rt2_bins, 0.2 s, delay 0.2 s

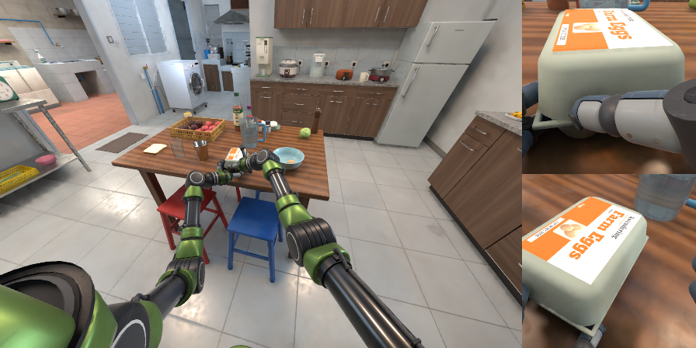R 820 284 64, 78 44 -44, 57 -80 21, 126, tips 0 -76 145, 12 74 147, -12 74 147. L 803 335 18, 96 -6 -27, -8 -99 -8, 89, tips 0 53 145, 12 -58 146, -12 -50 147. Head 13 38. Camera 119 22 555, 77 18 -61, 23 -97 0

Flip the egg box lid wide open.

0 128 127 132 128 128 128 0 128 128 128 128 128 128 128 128 128 128 128 128 128 128 128 104 128 128 128 128 128 128 128 128 128 128 128
